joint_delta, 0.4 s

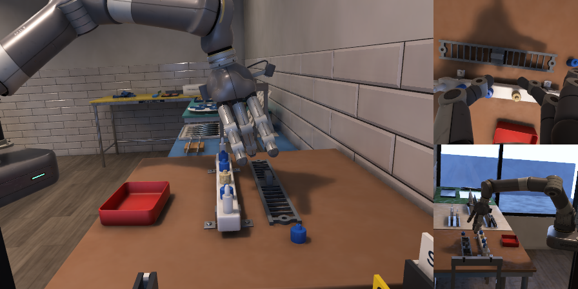R joints -77 52 -81 98 41 80 25, 616 266 121, 22 13 -97, 43 -90 -2, 46, tips 0 -36 176, 30 119 162, 0 33 178, -30 124 157. Torso joints 706. Camera 799 -387 296, -35 90 -25, 93 35 -5

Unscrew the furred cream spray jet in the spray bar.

R510585422481481657860499t500500500i500506494m500500500r500500500
